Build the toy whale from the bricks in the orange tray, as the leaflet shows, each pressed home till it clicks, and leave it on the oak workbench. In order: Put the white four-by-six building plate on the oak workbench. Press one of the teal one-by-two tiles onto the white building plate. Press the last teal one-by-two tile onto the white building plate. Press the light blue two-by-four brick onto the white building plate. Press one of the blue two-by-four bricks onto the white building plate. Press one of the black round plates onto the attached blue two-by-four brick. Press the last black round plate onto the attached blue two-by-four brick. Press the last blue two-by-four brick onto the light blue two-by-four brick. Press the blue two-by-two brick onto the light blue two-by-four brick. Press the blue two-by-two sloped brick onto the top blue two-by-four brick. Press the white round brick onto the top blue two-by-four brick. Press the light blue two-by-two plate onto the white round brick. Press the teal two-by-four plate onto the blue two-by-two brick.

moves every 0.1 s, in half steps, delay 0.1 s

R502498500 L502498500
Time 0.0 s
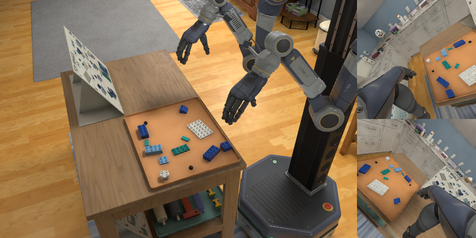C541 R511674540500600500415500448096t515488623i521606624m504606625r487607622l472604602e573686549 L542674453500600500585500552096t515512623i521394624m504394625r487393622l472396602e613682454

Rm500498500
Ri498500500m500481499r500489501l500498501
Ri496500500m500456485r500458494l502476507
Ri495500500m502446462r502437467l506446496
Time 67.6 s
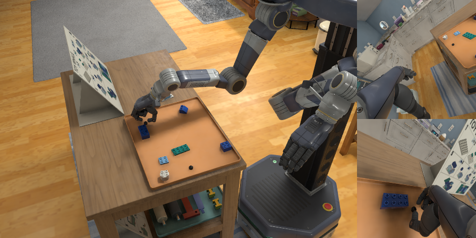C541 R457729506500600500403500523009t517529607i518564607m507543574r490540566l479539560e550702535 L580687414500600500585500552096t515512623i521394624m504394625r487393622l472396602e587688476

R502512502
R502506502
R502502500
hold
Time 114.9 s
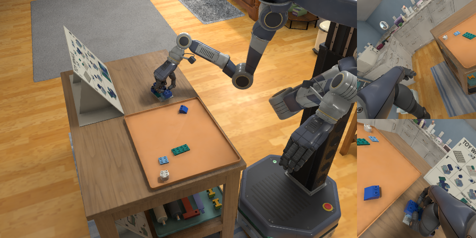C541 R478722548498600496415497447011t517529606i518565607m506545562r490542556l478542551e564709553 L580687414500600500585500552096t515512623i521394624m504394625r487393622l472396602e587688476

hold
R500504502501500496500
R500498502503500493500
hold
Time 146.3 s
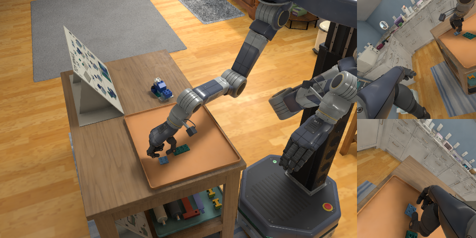C541 R477724453500600500404500472012t517528607i518566608m507544574r490540566l479539559e547695521 L580687414500600500585500552096t515512623i521394624m504394625r487393622l472396602e587688476

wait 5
R500498502
hold
hold
hold
R502510502
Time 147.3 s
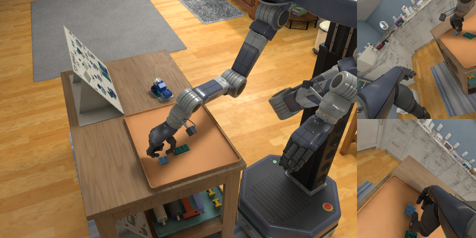C541 R476724454500600500404500472012t517528607i518566608m507544574r490540566l479539559e547696522 L580687414500600500585500552096t515512623i521394624m504394625r487393622l472396602e587688476

R502522502
R502526502
R502520500
R502512500
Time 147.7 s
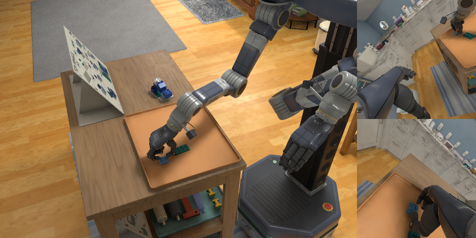C541 R476728454500600500404500472012t517528607i518566608m507544574r490540566l479539559e548696522 L580687414500600500585500552096t515512623i521394624m504394625r487393622l472396602e587688476

R502506502
R502502502
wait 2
Rt500505500i500495500
hold
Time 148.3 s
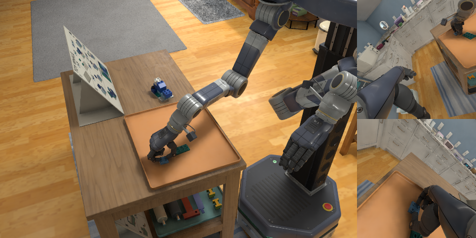C541 R476730454500600500404500472012t517528607i518566608m507544574r490540566l479539559e548697522 L580687414500600500585500552096t515512623i521394624m504394625r487393622l472396602e587688476

Ri500495500
Rt500499499i500499499
Rt501501498i501496498m500500499r500501499l500500499
Rt501504497i501494497m500500497r500500497l500500497
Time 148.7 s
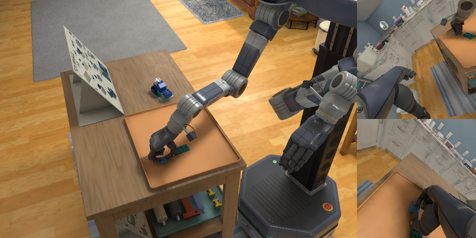C541 R476730454500600500404500472008t517530607i518562608m507544574r490540566l479539559e548697522 L580687414500600500585500552096t515512623i521394624m504394625r487393622l472396602e587688476

Rt501506497i501494497l501500497
Rt500504498i501496498m500500497r500500497
Rt499501499i500497499m500500497r500500497l501501498
R502494500m500500497l500500498
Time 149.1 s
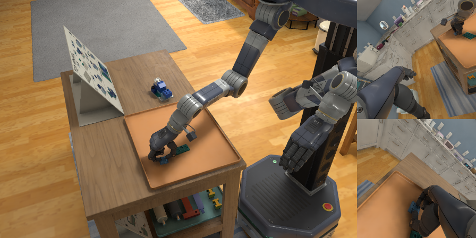C541 R476730454500600500404500472007t518531606i518562608m507544570r491540563l479539556e548697522 L580687414500600500585500552096t515512623i521394624m504394625r487393622l472396602e587688476

R502486500i501497498m500500497r499501498l500500498
R502478502l500501499
R502472502
R500468502
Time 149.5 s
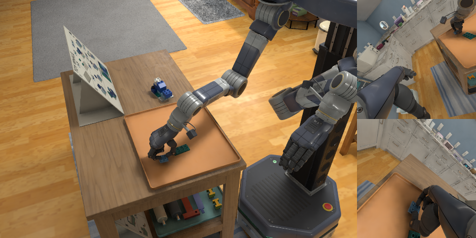C541 R477727454500600500404500472007t518530606i518562608m507544567r490541560l479540554e548696522 L580687414500600500585500552096t515512623i521394624m504394625r487393622l472396602e587688476

R500472500
hold
hold
hold
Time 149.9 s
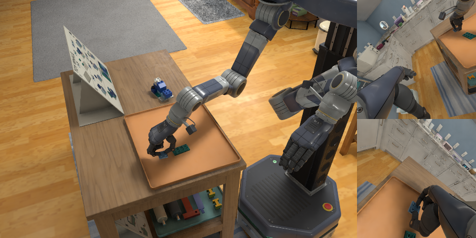C541 R476722454500600500404500472008t518530607i518562608m507544566r490541560l479541554e547695521 L580687414500600500585500552096t515512623i521394624m504394625r487393622l472396602e587688476

R502498502
R503496504
R501480520
R498466541500496500500
R496468567500494500500
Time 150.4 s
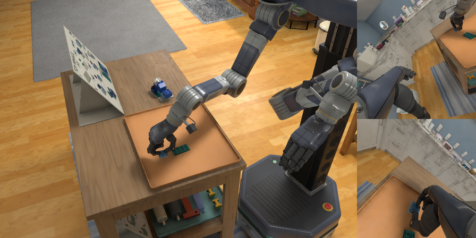C541 R476721455500600500404500472008t518530607i518562608m507544566r490541560l479541554e547696522 L580687414500600500585500552096t515512623i521394624m504394625r487393622l472396602e587688476

R494478592500492500500
R494486604500492500500t500502499r500501499
R494488606500492500500i500496498l500500499
R494490606502492500500t500503498m500501499r500501498
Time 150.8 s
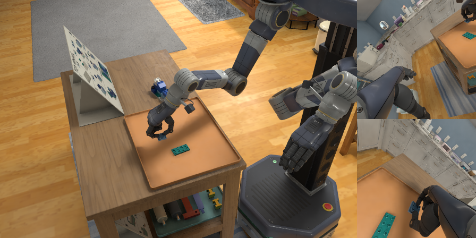C541 R475716473500600500406500467008t518530607i518562608m507544566r490541560l479541554e549701531 L580687414500600500585500552096t515512623i521394624m504394625r487393622l472396602e587688476

R494490606502492500500t500504498i501495498m500501498r500501498l500500498
R494490604502490500500m500501498r500501498l500501498
R492488604500492500500t500505497i501493497m500500498r500501498
R494490606500492498500m500500498
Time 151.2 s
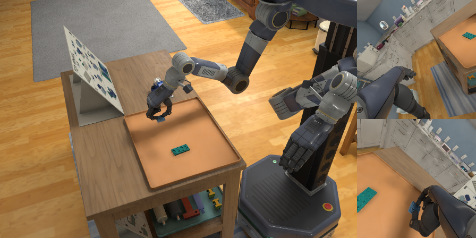C541 R473714497499600501408500460008t518531607i518562608m507545565r490542558l478541552e553704540 L580687414500600500585500552096t515512623i521394624m504394625r487393622l472396602e587688476

R494490606502492498500
R494490604502492500500t500505498r500500499
R494488604500492500500
R494488604500492500500
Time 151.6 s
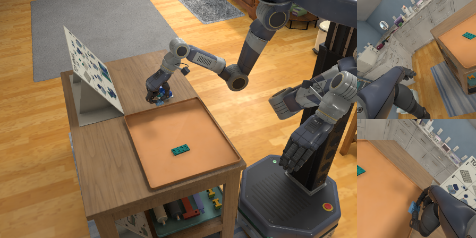C541 R471712520500600501411500455008t518531607i518562608m507545563r490543556l478542551e554705546 L580687414500600500585500552096t515512623i521394624m504394625r487393622l472396602e587688476

R494488604502492500500e483494535
R494490604502492500500
R494490604502492500500
R495494600500492500500
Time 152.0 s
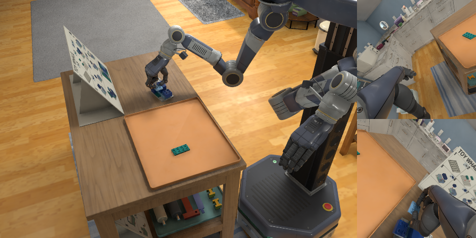C541 R470709543500600501414501449008t518531607i518562608m507545563r490543556l478542551e551704553 L580687414500600500585500552096t515512623i521394624m504394625r487393622l472396602e587688476

R496502592500492500500
R498514563
R501522532t500506497
R502516510
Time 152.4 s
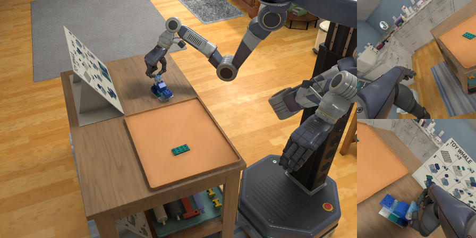C541 R468710562500600501417501445008t518531607i518562608m507545563r490543556l478542551e548702559 L580687414500600500585500552096t515512623i521394624m504394625r487393622l472396602e587688476

hold
Ri502492497
hold
hold
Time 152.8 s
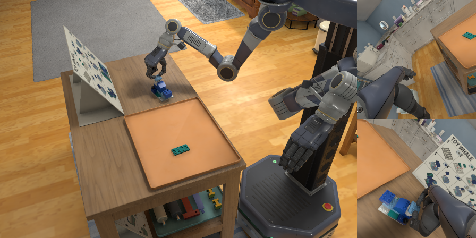C541 R468713564500600502417501445008t518531607i518562608m507545563r490543556l478542551e549702559 L580687414500600500585500552096t515512623i521394624m504394625r487393622l472396602e587688476

Rt500504498i501494497
Rt500502499i500496498m500500501r500500501
R504498497500498500500m500500502l501499501
Rm500500503r500499502l501499502
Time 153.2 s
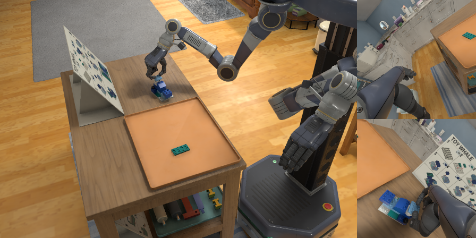C541 R468713564500600502416501445008t518531607i518562609m507545563r490543556l478542551e549702559 L580687414500600500585500552096t515512623i521394624m504394625r487393622l472396602e587688476

Rr500499502
hold
hold
Rt500503498i501495497
hold
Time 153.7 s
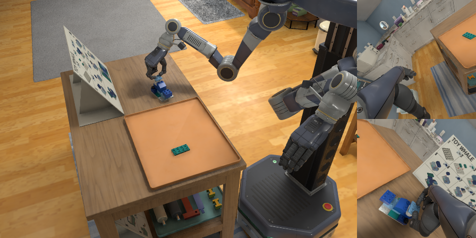C541 R468713563500600502417501444008t518531607i518562609m507545566r490542559l479541553e549702559 L580687414500600500585500552096t515512623i521394624m504394625r487393622l472396602e587688476

hold
R502498500500500502500r500500499
R502500500499500504500
R502502500m500500499
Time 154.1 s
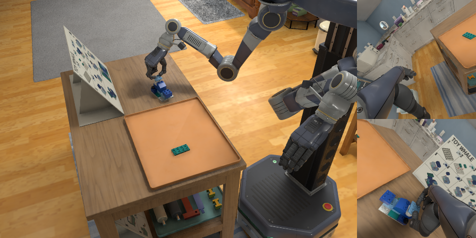C541 R468713563500600502417501444008t518531607i518562608m507545566r490542559l479541553e549702559 L580687414500600500585500552096t515512623i521394624m504394625r487393622l472396602e587688476

R502502500
R502502500l500500499
R502502500t500504498r500501499
Rm500500499
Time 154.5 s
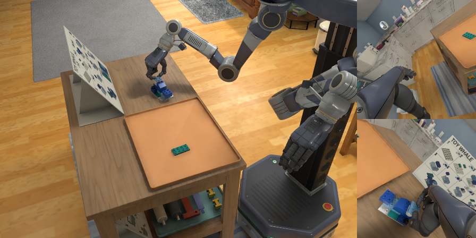C541 R468714563498600501417499444008t518531607i518562608m507545565r490542558l479541553e550703559 L580687414500600500585500552096t515512623i521394624m504394625r487393622l472396602e587688476

Ri501494497
Rl500501499
Rm500500499r499500499
hold
Rr500501499
Rt500505498
Rm500500499
Ri501493497
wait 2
R502504500498498502500i501493496
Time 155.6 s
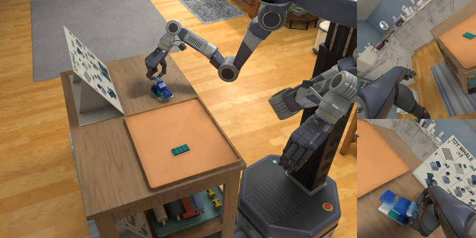C541 R468714563498600501417499444008t517530607i518562608m507545563r490543556l478542551e550703559 L580687414500600500585500552096t515512623i521394624m504394625r487393622l472396602e587688476

R502510500t500506497
R504516501498500502500
R504520501498502502500
R502520500498500502500
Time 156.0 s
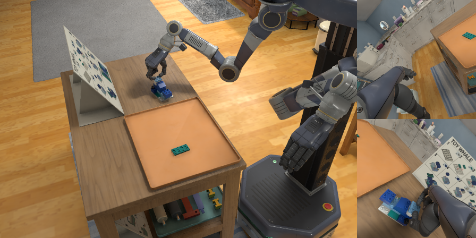C541 R468715563496600500417497444008t518531607i518562608m507545563r490543556l478542551e551703559 L580687414500600500585500552096t515512623i521394624m504394625r487393622l472396602e587688476

R502518500
R504518499498500500500
R504516499496500503500
R502510500498500500500
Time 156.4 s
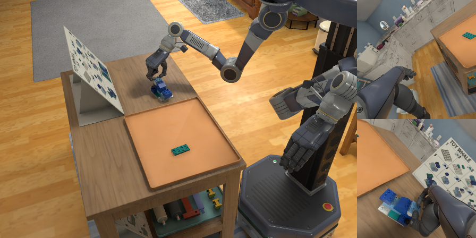C541 R468715563494600499417494444008t517531606i518563607m507545563r490543556l478542551e552704559 L580687414500600500585500552096t515512623i521394624m504394625r487393622l472396602e587688476

R502502500503500495500
R502498500505500491500
R502496500505500491500
R502496500
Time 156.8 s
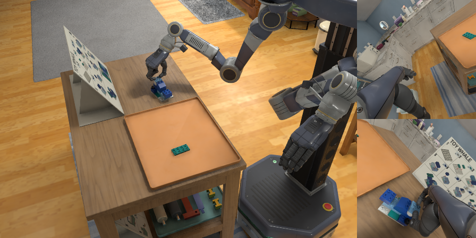C541 R468715563496600500417496444008t518531606i518562608m507545563r490543556l478542551e551704559 L580687414500600500585500552096t515512623i521394624m504394625r487393622l472396602e587688476

R504496499
hold
hold
hold
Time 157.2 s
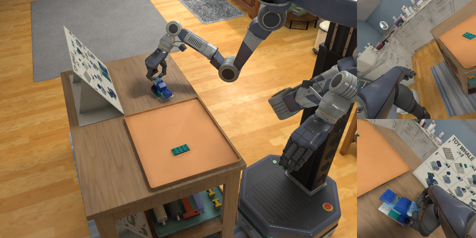C541 R468715563498600501417499444008t517531607i518562608m507545563r490543556l478542551e551703559 L580687414500600500585500552096t515512623i521394624m504394625r487393622l472396602e587688476

Rt500503499i501496499
Rt501500500i500499500
Rt500498500i500502500
Rt500497501i500503500
Rt500497500i500504500
Rm500499505r500498503l501498502
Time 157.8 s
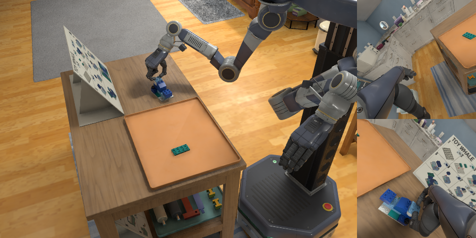C541 R468715563498600501417499444010t518529607i518563608m507545563r490543556l478542551e551703559 L580687414500600500585500552096t515512623i521394624m504394625r487393622l472396602e587688476

Rt500500499m500499506r500499503l500499503
Rm499501507r500498506l500498506
Rm499500506r500499504
Rm500500505l500500503
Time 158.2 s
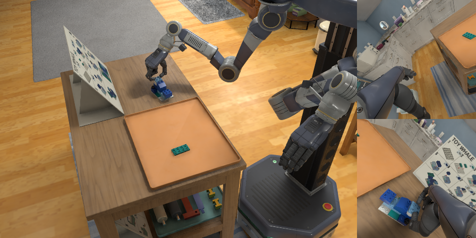C541 R468715563498600501417499444013t518527607i518566608m507544568r490542559l478540554e551703559 L580687414500600500585500552096t515512623i521394624m504394625r487393622l472396602e587688476

Rr500500502l501500502
Rm500500502
Rr500500502
R502492500t500501500r500500502l500500501
R502482500
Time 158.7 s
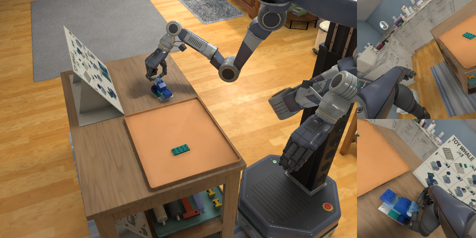C541 R468715563498600501417499444012t518528607i518566608m506544574r490541564l479539559e551703559 L580687414500600500585500552096t515512623i521394624m504394625r487393622l472396602e587688476

R505482483500508500500r500499501
R513492455500520500500
R520500434500530500500
R521502426500534500500
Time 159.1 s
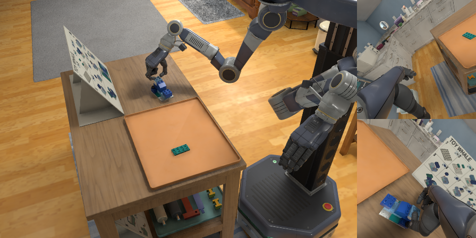C541 R469713559498600501413499450012t518528607i518566608m506544574r490540566l479539560e552704557 L580687414500600500585500552096t515512623i521394624m504394625r487393622l472396602e587688476

R521502426500536500500
R521504428500538500500
R521504428500538500500
R519504428500538500500
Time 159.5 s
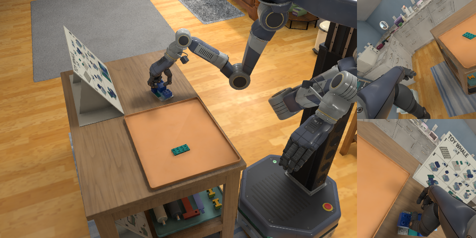C541 R473713543499600501403499475012t518528607i518566608m506544574r490540566l479539560e560708550 L580687414500600500585500552096t515512623i521394624m504394625r487393622l472396602e587688476

R519504428500538500500
R521502428500536500500
R521502428498536500500
R519504428498538500500
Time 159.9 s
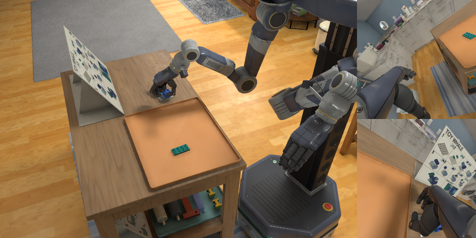C541 R478715527499600502400499503012t518528607i518566608m506544574r490540566l479539560e564709546 L580687414500600500585500552096t515512623i521394624m504394625r487393622l472396602e587688476

R519504428500538498500
R519504428500538498500
R519504428500538500500
R521504428500538500500
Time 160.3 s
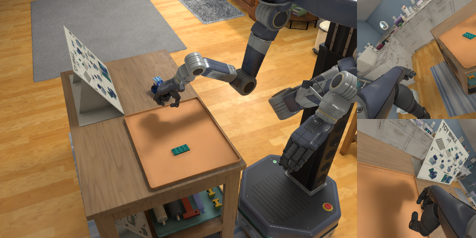C541 R481716512500600501405500532012t518528607i518566608m506544574r490540566l479539560e561708540 L580687414500600500585500552096t515512623i521394624m504394625r487393622l472396602e587688476

R521502428498538500500
R519502428498536500500
R519504428500536500500
R521504428500538500500
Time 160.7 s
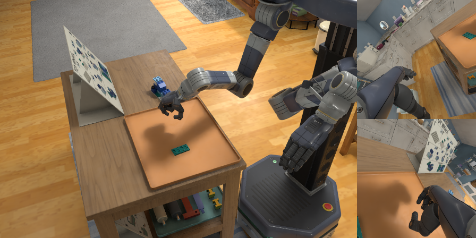C541 R486717496500600501418499557012t518528607i518566608m506544574r490540566l479539560e555704530 L580687414500600500585500552096t515512623i521394624m504394625r487393622l472396602e587688476

R520504430498538500500
R520504430498538500500
R520506430498538500500
R520510430498536500500
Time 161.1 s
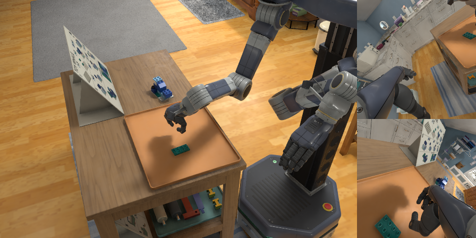C541 R490718480500600501438499578012t518528607i518566608m506544574r490540566l479539560e552696516 L580687414500600500585500552096t515512623i521394624m504394625r487393622l472396602e587688476

R517518441498530500500
R514526459500520500500
R509524478500512498500
R503512493
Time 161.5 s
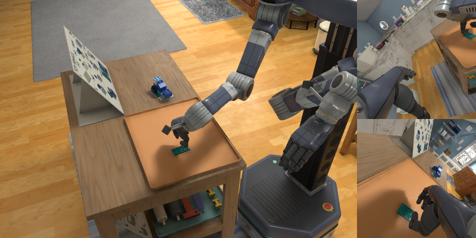C541 R493722467500600501457499590012t518528607i518566608m506544574r490540566l479539560e551686504 L580687414500600500585500552096t515512623i521394624m504394625r487393622l472396602e587688476

R500502500498500500500
hold
hold
hold
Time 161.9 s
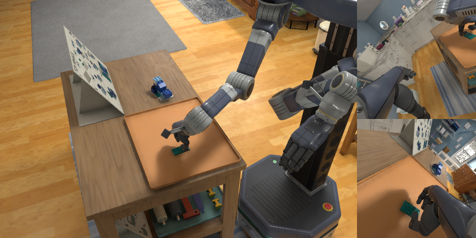C541 R493724466500600500459500591012t518528607i518566608m506544574r490540566l479539560e551685503 L580687414500600500585500552096t515512623i521394624m504394625r487393622l472396602e587688476

hold
R501500504
hold
R501498504
R500498502
hold
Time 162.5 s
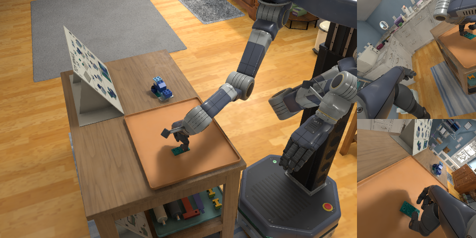C541 R493724466500600500459500591012t518528607i518566608m506544574r490540566l479539560e551686503 L580687414500600500585500552096t515512623i521394624m504394625r487393622l472396602e587688476

hold
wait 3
R502512502
R504526499
R504526499
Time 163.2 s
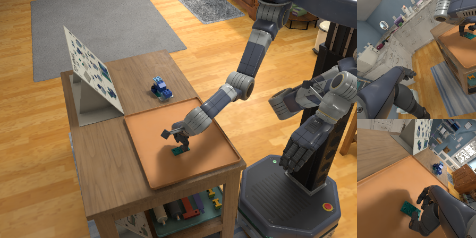C541 R493726466500600500459500591012t518528607i518566608m506544574r490540566l479539560e551686503 L580687414500600500585500552096t515512623i521394624m504394625r487393622l472396602e587688476

R502518502
R500512502
R500506502
hold
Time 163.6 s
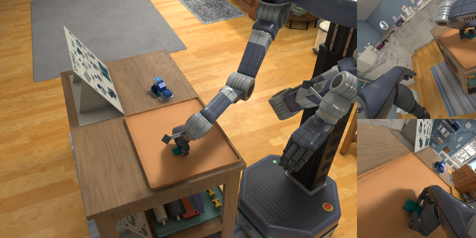C541 R493730466500600500459500591012t518528607i518566608m506544574r490540566l479539560e551686503 L580687414500600500585500552096t515512623i521394624m504394625r487393622l472396602e587688476

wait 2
Rt500505500i500495500
hold
Ri500494500
Rt500498499i500498499
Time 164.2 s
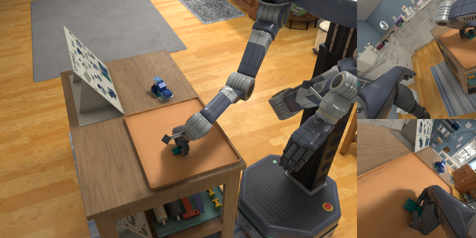C541 R493730466500600500459500591007t518531607i518563608m506544574r490540566l479539560e551686503 L580687414500600500585500552096t515512623i521394624m504394625r487393622l472396602e587688476

Rt500501498i501496498m500500499r500500499l500500499
Rt500504497i501495497m500500497r500500497l500500497
Rt500506497i501494497l501500497
Rm500500497r500500497
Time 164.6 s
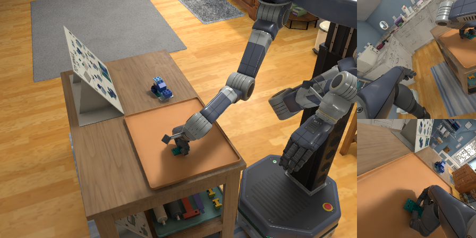C541 R493730466500600500459500591007t518530606i518562608m506544572r490540564l478539558e551686503 L580687414500600500585500552096t515512623i521394624m504394625r487393622l472396602e587688476

Rt500506498i501493497m500500497r500500497l501501498
Rm500500497l501500498
Rm500500497r500500497l500500498
R502494502t501507497m500500497r500500497l500500498
